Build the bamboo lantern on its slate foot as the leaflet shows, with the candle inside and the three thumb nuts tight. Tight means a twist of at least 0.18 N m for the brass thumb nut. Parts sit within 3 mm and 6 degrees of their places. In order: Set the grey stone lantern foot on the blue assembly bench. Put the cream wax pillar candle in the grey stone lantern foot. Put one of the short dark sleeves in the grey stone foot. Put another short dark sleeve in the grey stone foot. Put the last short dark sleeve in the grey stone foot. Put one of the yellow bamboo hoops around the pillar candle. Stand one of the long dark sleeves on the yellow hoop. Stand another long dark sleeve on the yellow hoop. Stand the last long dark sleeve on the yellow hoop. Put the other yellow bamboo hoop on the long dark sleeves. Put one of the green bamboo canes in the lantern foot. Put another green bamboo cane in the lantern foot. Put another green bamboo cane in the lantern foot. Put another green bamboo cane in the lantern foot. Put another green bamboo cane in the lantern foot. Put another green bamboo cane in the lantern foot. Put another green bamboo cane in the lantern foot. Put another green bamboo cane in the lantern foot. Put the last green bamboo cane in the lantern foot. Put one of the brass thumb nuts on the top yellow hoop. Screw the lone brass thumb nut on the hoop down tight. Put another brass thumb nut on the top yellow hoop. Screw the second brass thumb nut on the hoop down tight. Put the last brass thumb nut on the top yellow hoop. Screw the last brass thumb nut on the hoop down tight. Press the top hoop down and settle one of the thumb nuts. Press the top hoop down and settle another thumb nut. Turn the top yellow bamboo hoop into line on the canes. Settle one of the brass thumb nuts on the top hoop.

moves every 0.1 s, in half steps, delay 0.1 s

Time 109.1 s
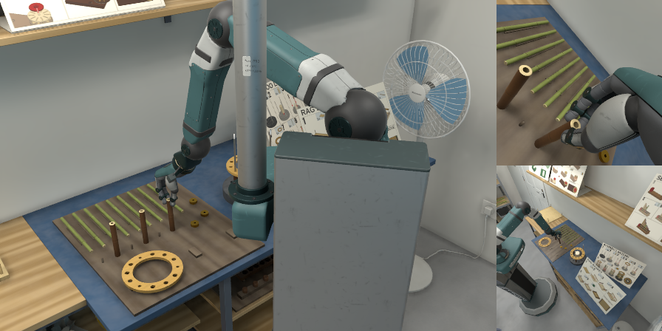C529 R438696563500600500424500565008t515534625i524559626m506557626e488562525

Rt501510496i499496498
Rt501509497i499495498m500495498
hold
Ri499495499
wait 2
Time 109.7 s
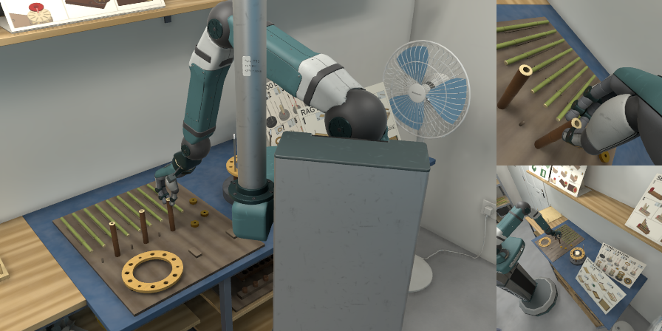C529 R438696563500600500424500565006t515536624i524559625m506557625e488562525

R500486500
R502472502
R506464506500502500500
R515460515500504500500
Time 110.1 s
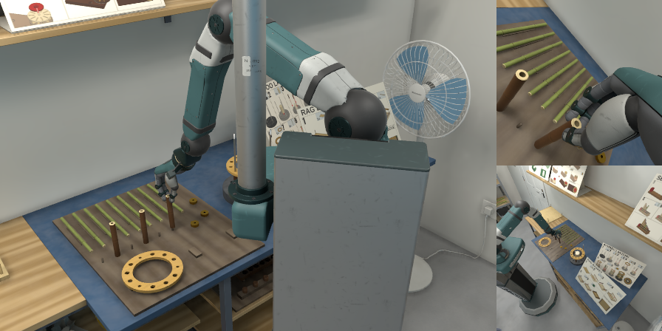C529 R439693563500600500424500565006t515536624i524559625m506557625e489560524

R528454535500510500500
R541446554500514500500
R551440566500516500500
R557436569500518498500
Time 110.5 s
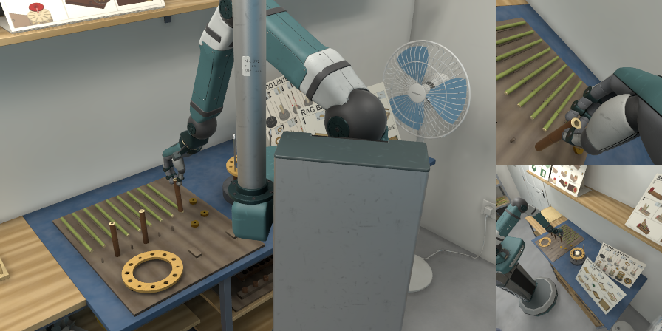C529 R445682571499600500430499571006t515536624i524559625m506557625e495552525

R559434571500518498500
R558434573500518500500
R558434575500518500500
R560434575500516498500
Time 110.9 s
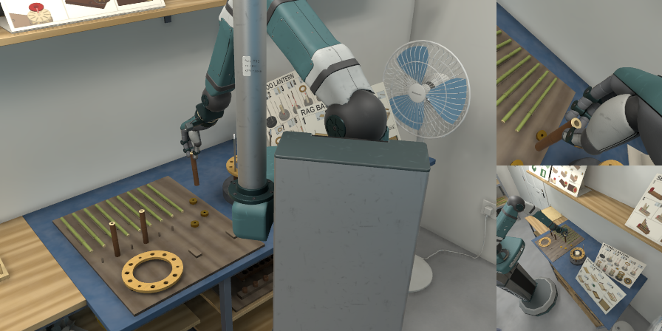C529 R457668586499600500440500580006t515536624i524559625m506557625e506544526

R562434573500516498500
R562434573500516500500
R560434573500516500500
R560434575500516500500
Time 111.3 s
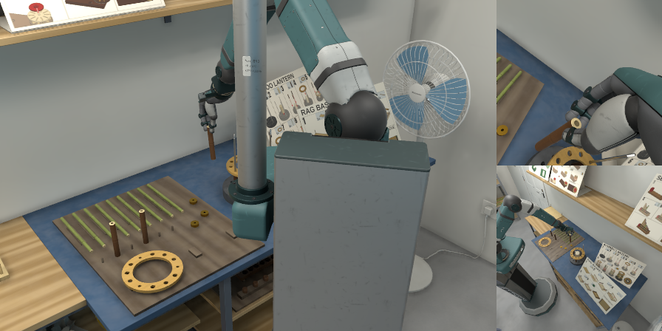C529 R469654602500600500450500587006t515536624i524559625m506557625e516538527

R560436573500516500500
R560434573500514500500
R562434573500514500500
R559436571502514500500
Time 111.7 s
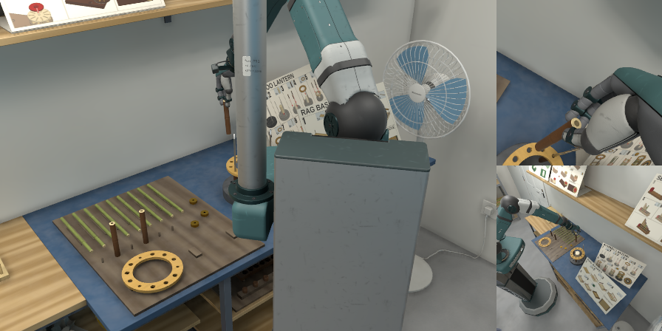C529 R480640617500600499460501592006t515536624i524559625m506557625e523535528

R555440567502512500500
R549448560500510500500
R538474544500508500500
R525502527500506500500
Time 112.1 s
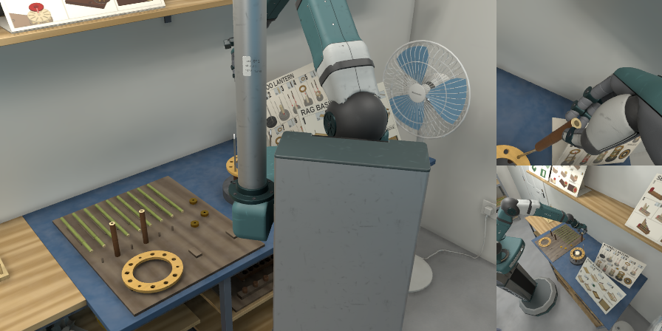C529 R491629631500600500468500595006t515536624i524559625m506557625e528535530

R513510513
hold
R502500500
hold
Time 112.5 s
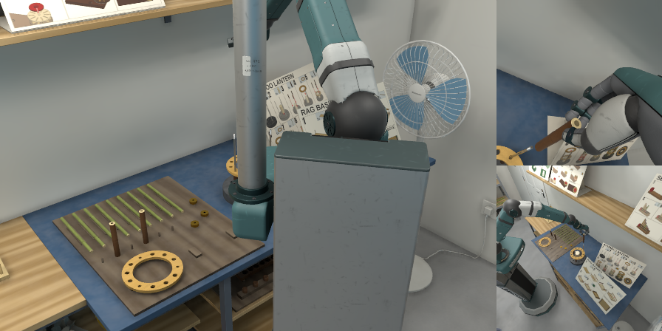C529 R493630633500600500470500595006t515536624i524559625m506557625e529537532

Rt500508498i499495498m500497499
hold
R500502500
R498506500
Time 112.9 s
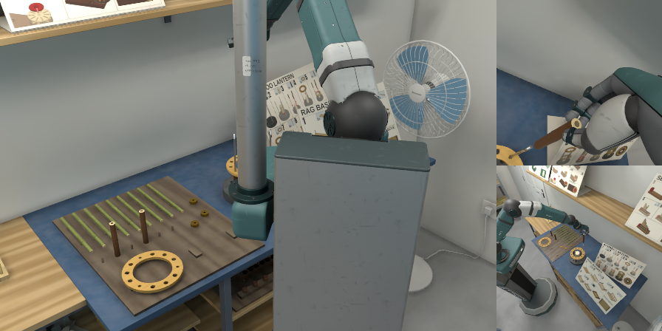C529 R493630633500600500470500595007t515536624i524558625m506557625e529537532

R498510502
R496510502
R496510502
R498510500
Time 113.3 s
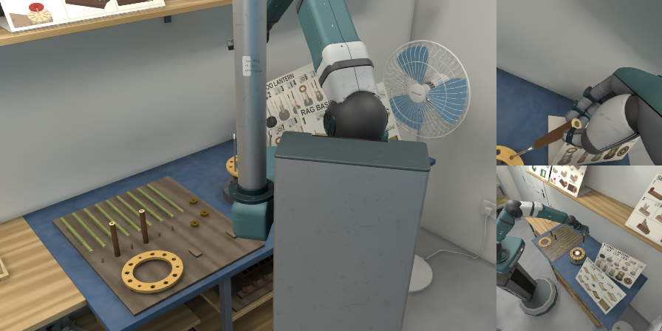C529 R493632633500600500470500595007t515536624i524558625m506557625e529538533

R498512500
R498512502500498500500
R498510502
R500512500
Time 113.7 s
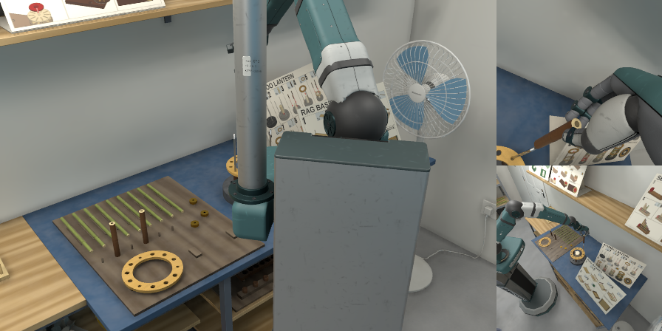C529 R492634634500600500469500595007t515536624i524558625m506557625e528539534

R500512500
R500512500
R500510500
R500510500
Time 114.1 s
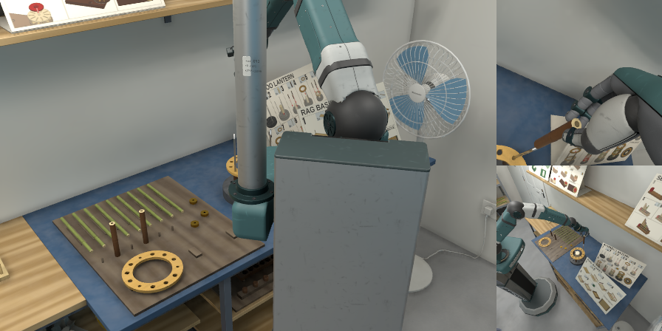C529 R492637634500600500469500595007t515536624i524558625m506557625e528540535

R502510500
R502512500
R502516498500500500500
R500500500t502508498m500496499
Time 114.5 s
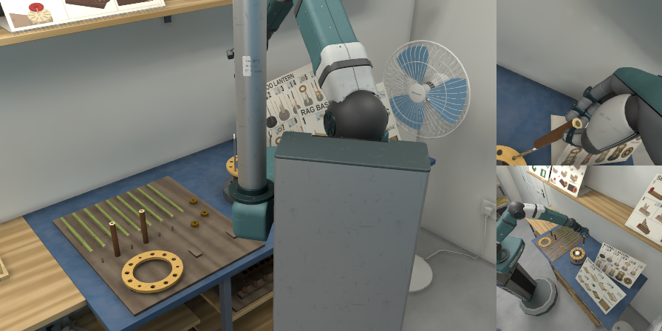C529 R492639634500600500469500595006t515536624i524558625m506557625e528541536

hold
hold
hold
hold
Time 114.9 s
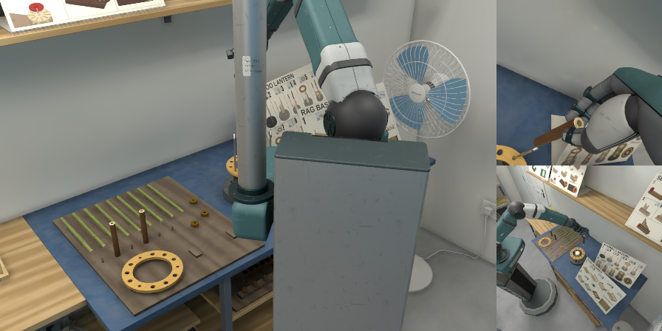C529 R492638634500600500469500595006t516536624i524558625m506557626e528541535

hold
R500490498
R502480498
R502476498
R500478500
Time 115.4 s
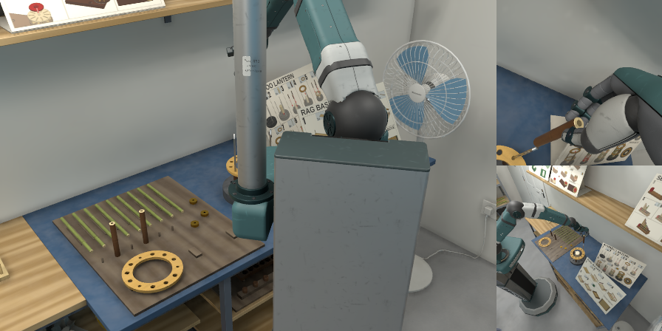C529 R492636634500600500469500595006t516536625i524558625m506557626e528540535

R500480500
R500480500
hold
hold
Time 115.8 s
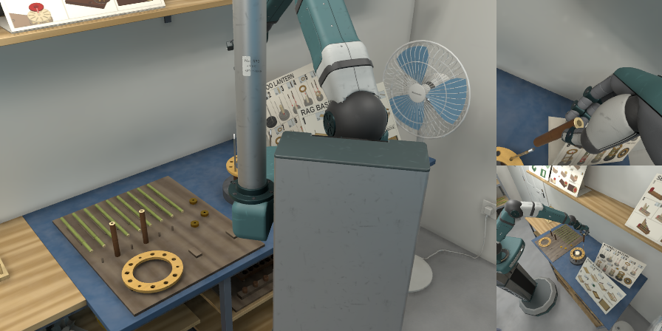C529 R492632634500600500469500595006t516536625i524558625m506557626e529538533

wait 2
R502502500
R504506500
R506510500
R506512500500502500500
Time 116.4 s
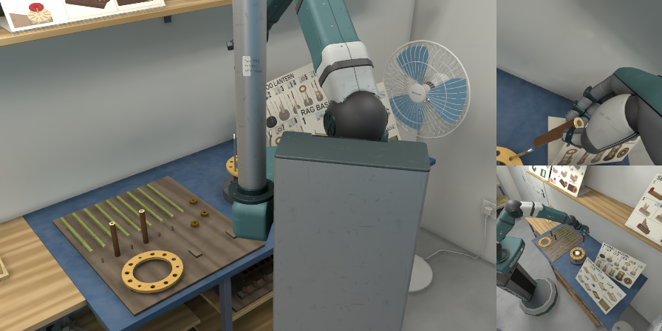C529 R492632634500600500469500595006t516536625i524558625m506557626e529538533

R506510500
R506510500
R504510498
R504512500
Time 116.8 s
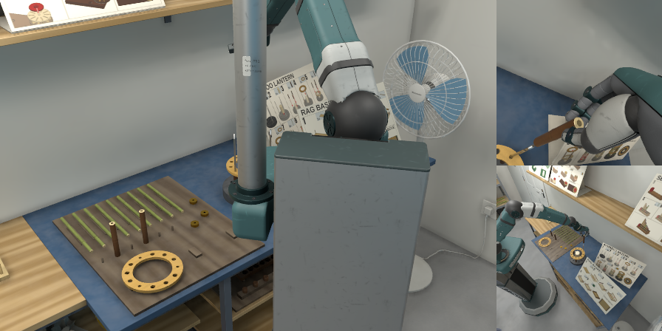C529 R494634634500600500470500595006t516536625i524558625m506557626e529539534

R502510500
R502510500
R500510500
R500512500
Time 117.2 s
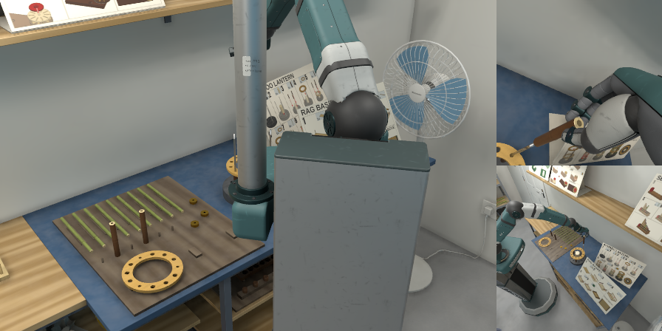C529 R494637634500600500470500595006t516536625i524558625m506557626e529539535

R500512500
R500510500
R500510500
R500510500
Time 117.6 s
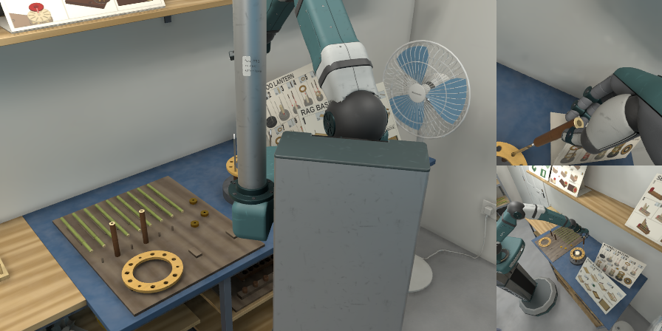C529 R494639634500600500470500595006t516536625i524558625m506557626e529540535

R500512500
R502510500
R502506500
hold
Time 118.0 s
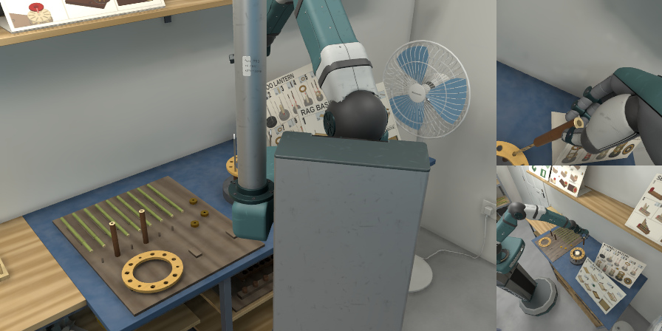C529 R494642634500600500470500595006t516536625i524558625m506557626e528541536

R500500498
hold
R500502500i500497499m499496498
R498514498t500508497
R496528494m500497498
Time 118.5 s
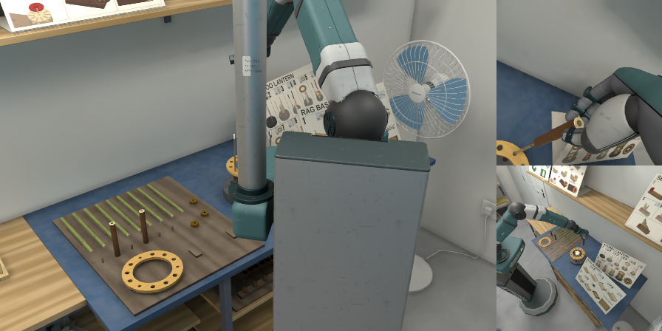C529 R494642634500600500470500595006t516536624i524558625m506557626e528542536

R496542494t500506498
R498550496
R500556498
R500556500
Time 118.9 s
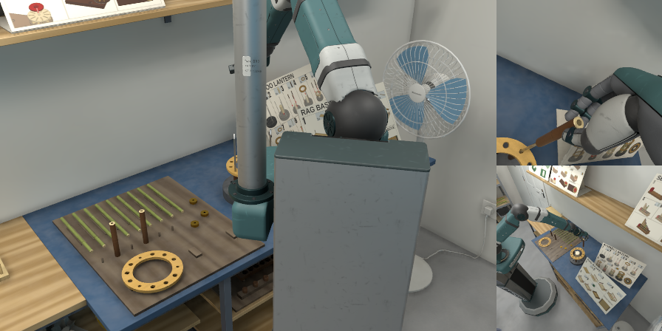C529 R493650633500600500470500595006t515536624i524558625m506557625e527545539

R500558500
R500558498
R500558498
R500552500
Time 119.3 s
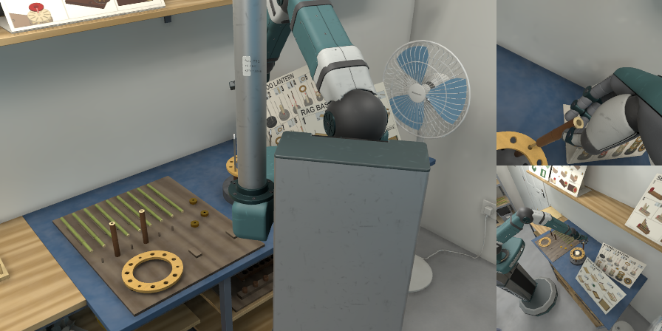C529 R493662633500600500470500595006t515536624i524558625m506557625e526552543

R500540500
R500524500
R502512498
hold
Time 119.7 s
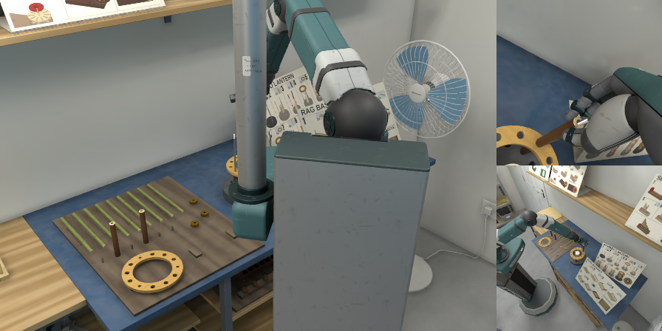C529 R493671633500600500470500595007t515536624i524558625m506557625e525557546

R500500500
hold
Rt501504499i499498500m500498500
Rt500501500i500499500m500499500
Rt500499500i500501500m500501500
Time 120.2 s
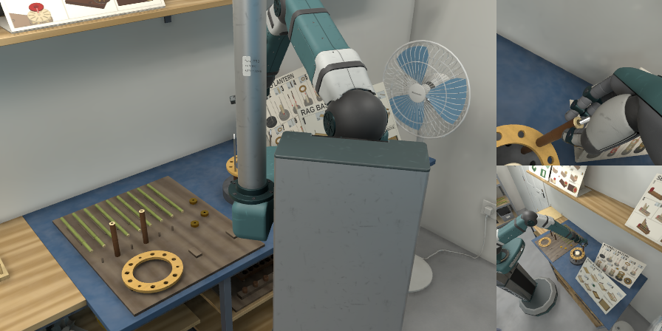C529 R493672633500600500470500595007t515536624i524558625m506557625e525558546

Rt500497500i500503500m500503500
Rt500495500i500505500m500505500
Rt500491500i500509500m500510500
Rt500493500i500506500m500508500
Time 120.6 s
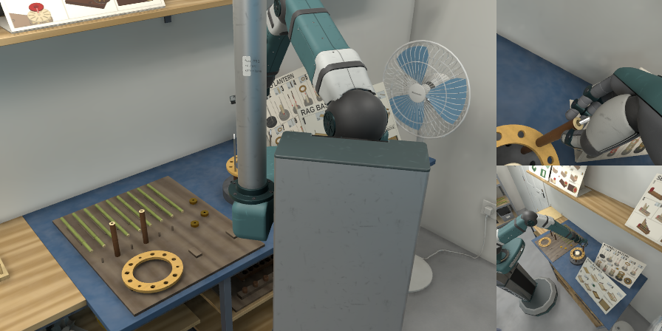C529 R493672633500600500470500595013t515533624i524561625m506560625e525558546

Rt500496500m500505500
Rm500501500
hold
Ri499500500
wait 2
R500480500
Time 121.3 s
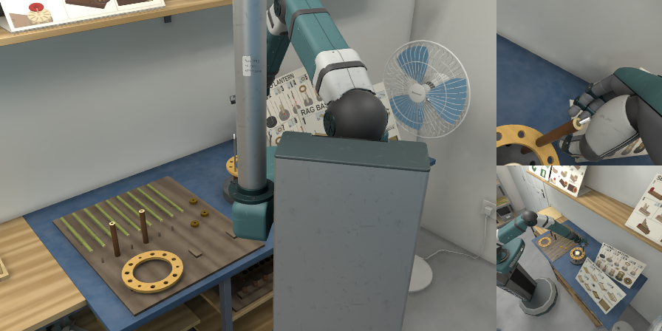C529 R493672633500600500470500595026t515526624i524567625m506568625e525558546

R500460500
R500440498
R498434494500498500500
R479442475500494500500
